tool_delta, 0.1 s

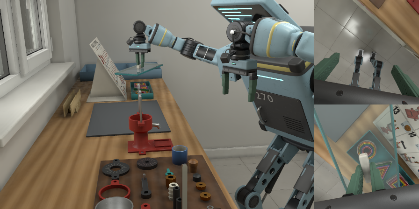R -100 290 1822, -1 100 0, -92 0 40, 16. L 268 277 1074, 0 100 0, -52 0 85, 110. Base. Camera 1328, -1 28 96, 100 2 0

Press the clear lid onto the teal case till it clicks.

R470514516499499482494 L500500500 B500500500
